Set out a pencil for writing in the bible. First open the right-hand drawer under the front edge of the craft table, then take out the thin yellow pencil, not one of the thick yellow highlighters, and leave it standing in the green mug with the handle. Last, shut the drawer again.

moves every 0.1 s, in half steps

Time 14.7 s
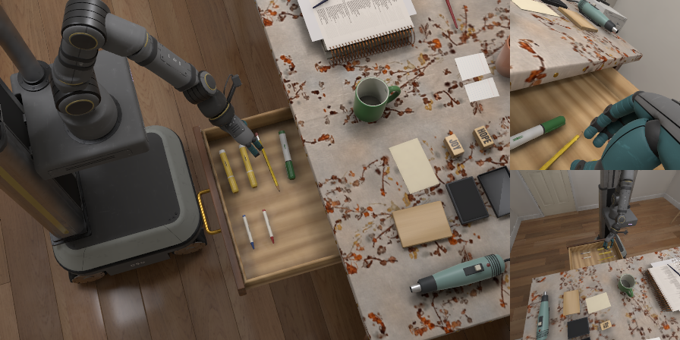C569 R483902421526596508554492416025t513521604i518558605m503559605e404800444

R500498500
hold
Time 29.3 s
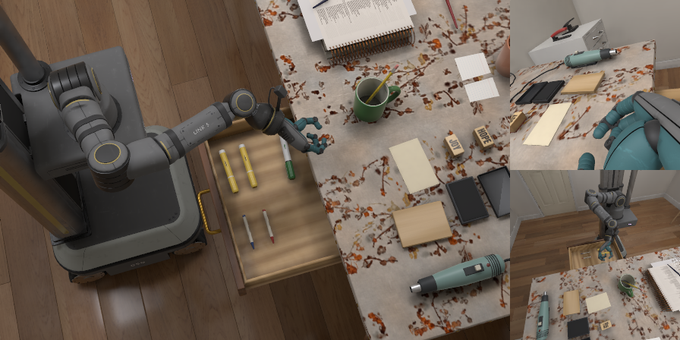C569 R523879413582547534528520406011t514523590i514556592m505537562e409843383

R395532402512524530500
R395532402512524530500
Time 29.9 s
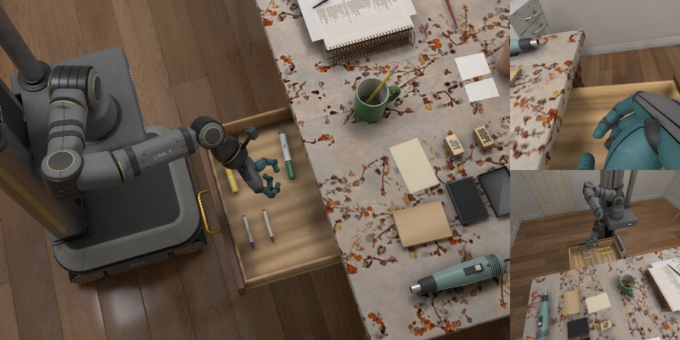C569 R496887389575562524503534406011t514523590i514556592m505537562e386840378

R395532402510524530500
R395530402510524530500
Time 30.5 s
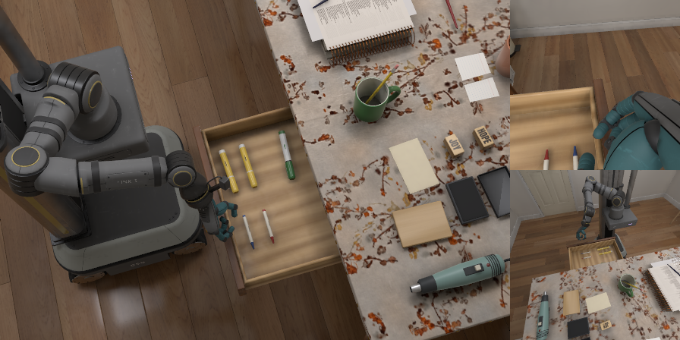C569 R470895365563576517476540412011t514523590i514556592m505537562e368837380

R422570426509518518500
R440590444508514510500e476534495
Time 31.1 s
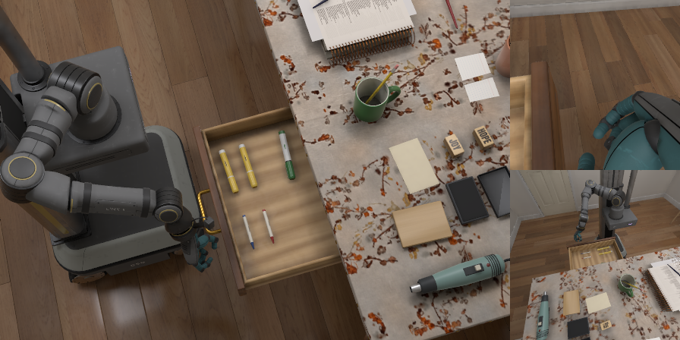C569 R458916354560578517466544417011t514523590i514556592m505537562e363846379

R501556502
hold
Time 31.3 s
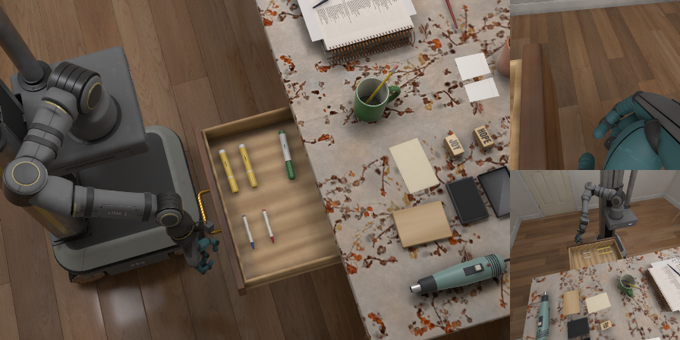C569 R458924354562577518467545417011t514523590i514556592m505537562e363849378

hold
hold
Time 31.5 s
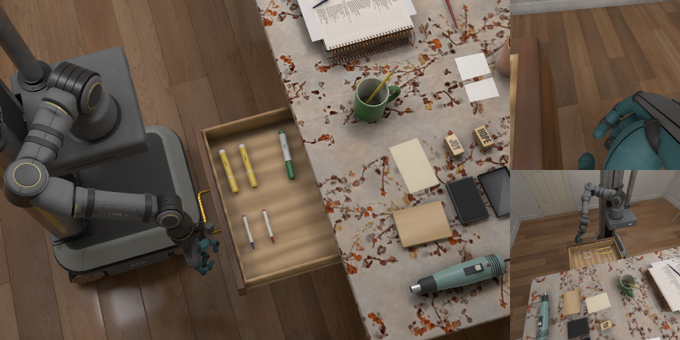C569 R458925354562577517467545417011t514523590i514556592m505537562e363850378

hold
R510500504501500497500
R522500506502500495500
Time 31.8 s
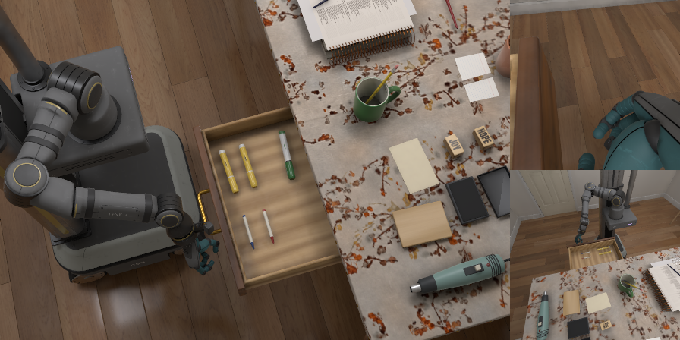C569 R458925354562577517467545417011t514523590i514556592m505537562e363850378

R534500510503500492500
R544500512503500490500
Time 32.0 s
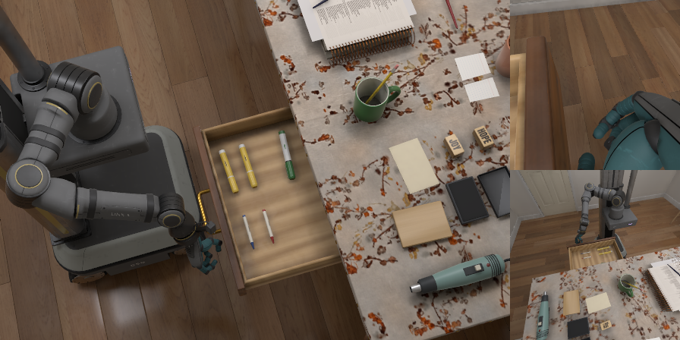C569 R461925355563575518468547417011t514523590i514556592m505537562e365851377

R552502516504500488500
R562502520504500483500e530534490
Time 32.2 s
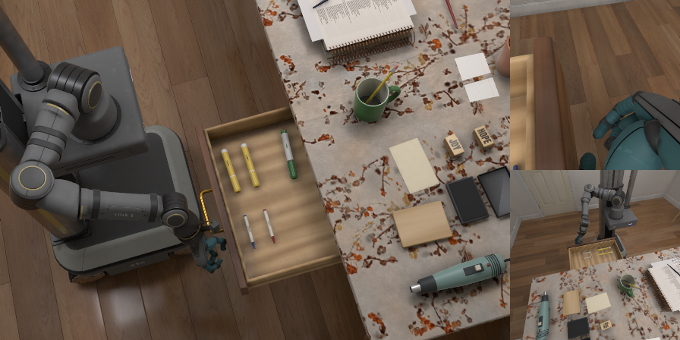C569 R464925356566573519470548418010t513524590i514556592m505537562e367852377

R572504522506500478500
R584504526508500471500
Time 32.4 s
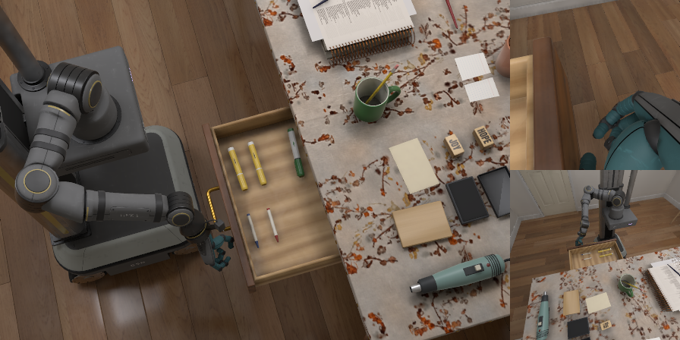C569 R470925357570569520472551419010t513524590i514556592m505537562e369855376

R599504531510500466500t502499501
R611502534511500463500
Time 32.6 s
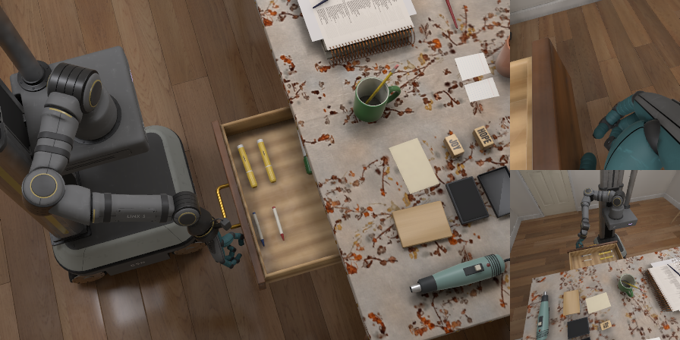C569 R477925360576562522478556420010t513524590i514556592m505537562e372859375

R618502536511502463500
R623502536511502463500
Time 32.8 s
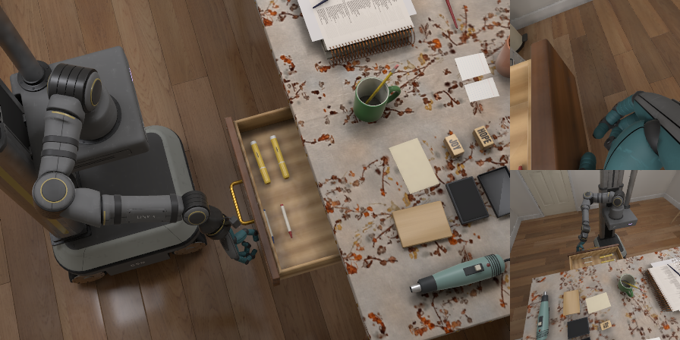C569 R487925362582553524484560422009t513524590i514556592m505537562e376863374

R624504538511502463500
R624506538511500463500t503498501
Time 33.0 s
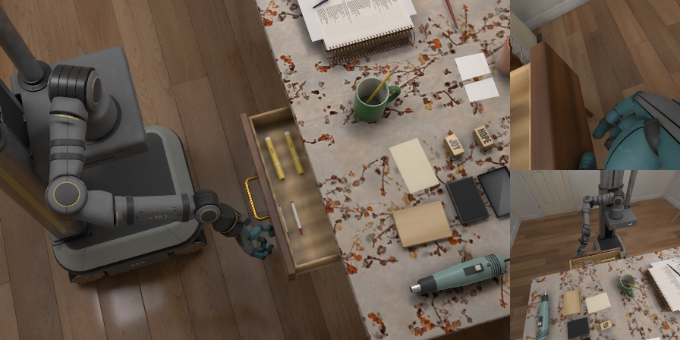C569 R497925365587543525490564424009t514524590i514556592m505537562e382869374

R624506538509500464500
R623504536509500464500t502497501
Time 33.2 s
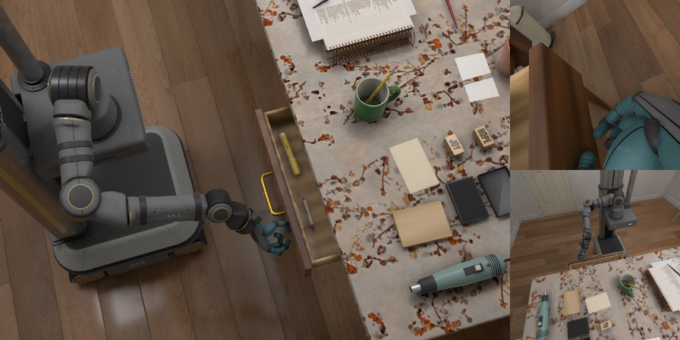C569 R507925368591533526497567426009t515524590i514556592m505537562e389874376

R618504536510502466500
R611504534509502468500
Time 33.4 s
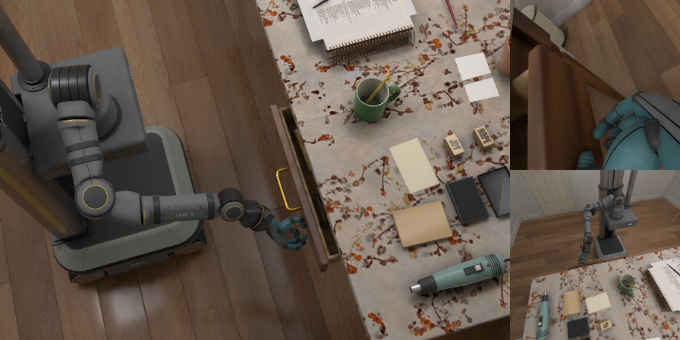C569 R517925371593523527504569428010t515523590i514556592m505537562e395880378

R602504532508502473500
R591504527506502478500
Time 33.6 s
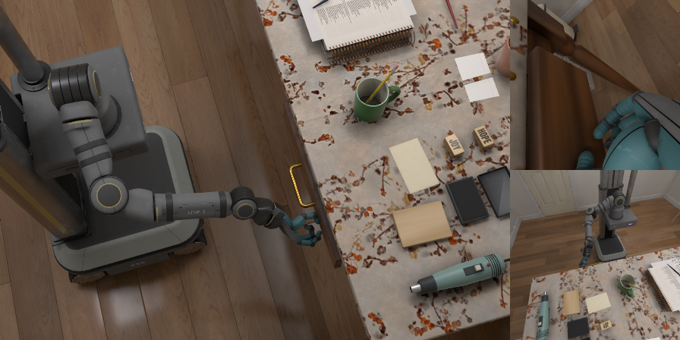C569 R526925373595515527509570429010t516523590i514556592m505537562e402884382

R577504525505502485500
R565502521503500490500t500498501
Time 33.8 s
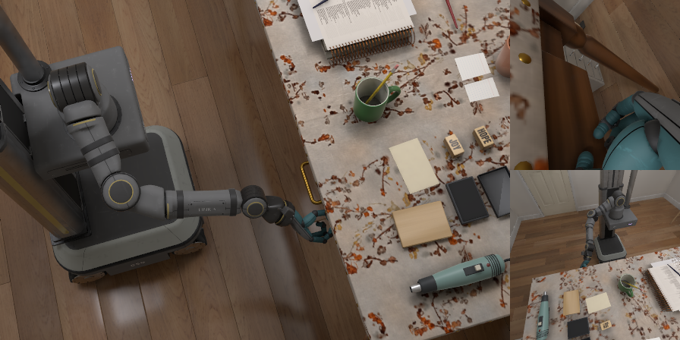C569 R533925375596509527513571431011t516523590i514556592m505537562e408887385

R553500517t499498501
R545500514t498498501
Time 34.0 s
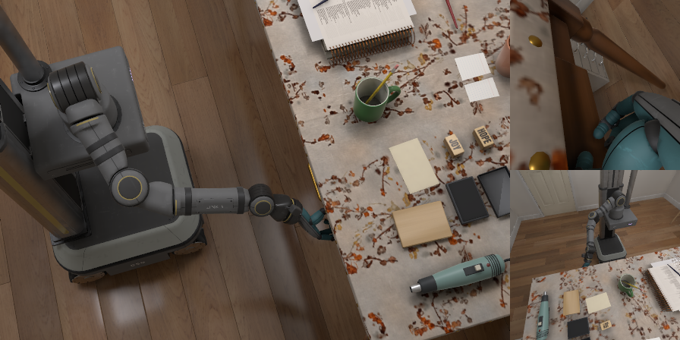C569 R537925377596507528515571431011t516522590i514556592m505537562e412887388

R537498511
R529498508t498499501
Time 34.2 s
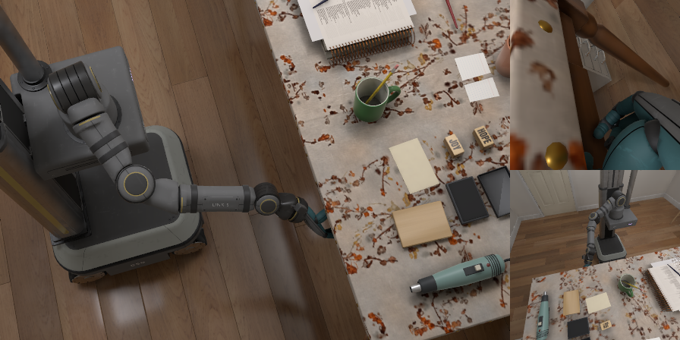C569 R540925378596507528515571431011t516522590i514556592m505537562e415887389

R519498505
Rt498499501
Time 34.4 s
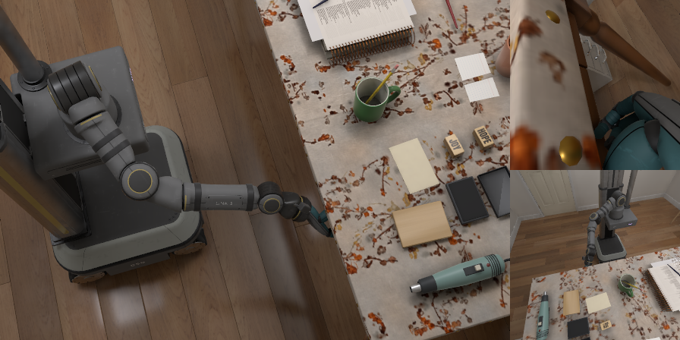C569 R542925378596507528515571431011t515522590i514556592m505537562e417886390

hold
Rt499500501
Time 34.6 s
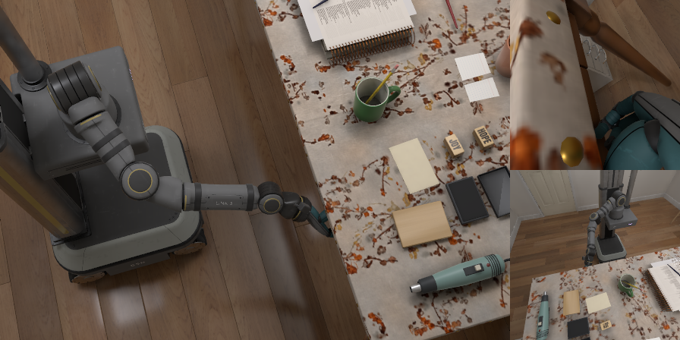C569 R542925378596507527515571431011t514522590i514556591m505537562e417886391

hold
hold
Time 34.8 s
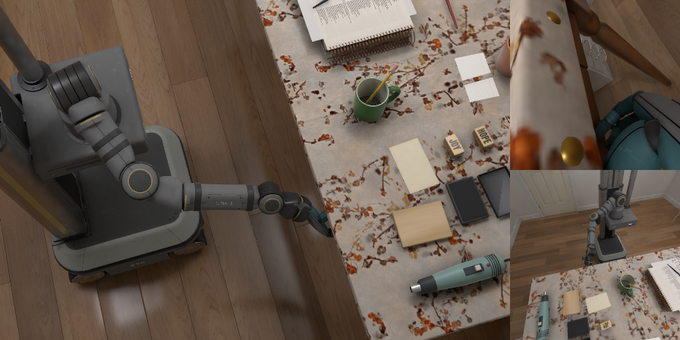C569 R542925378596507527515571431011t514522590i514556591m505537562e417886391

hold
hold
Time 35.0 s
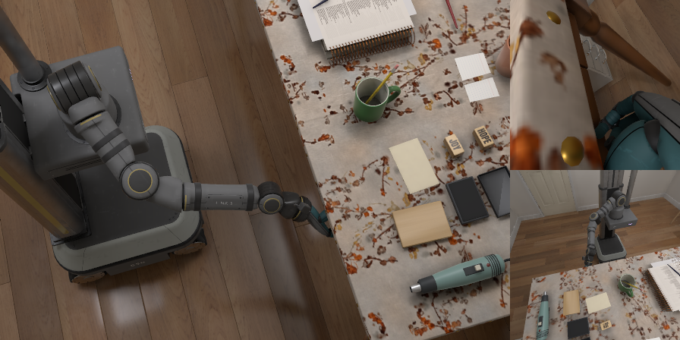C569 R542925378596507527515571431011t514522590i514556591m505537562e417886391

Rt499500502
R505500502t499498502i500503500
R488500498t498491502i499509500
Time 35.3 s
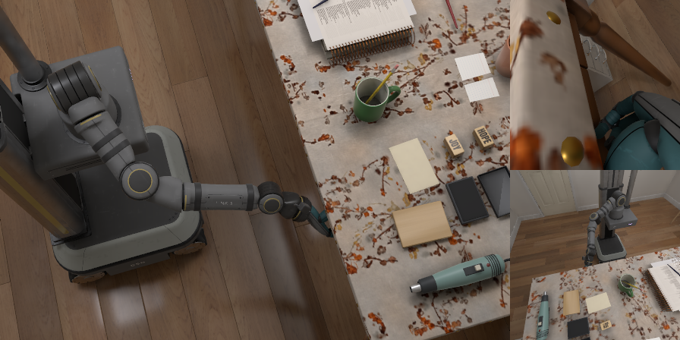C569 R542925378596507527515571431011t514522590i514556591m505537562e417886391

R467500492t497485503i498517500
R434498482t497477506i498518506
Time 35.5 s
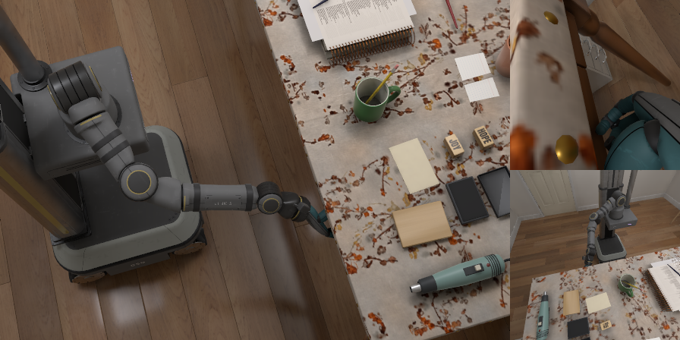C569 R541925378596507528515571431022t513515592i514564592m505537563e415887390

R405492470498502505500t499485505i499511506
R393478466495500515500t501494503i500505505
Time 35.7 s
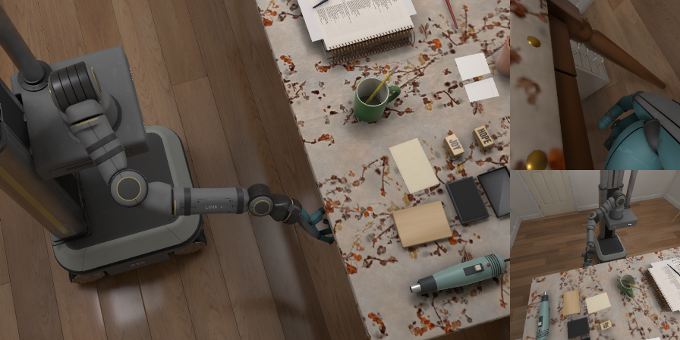C569 R534925376596507527514571431041t511503596i512575596m505537563e408888386

R391462467490500528500t501500501e410432439
R404454472489500537500e435408447
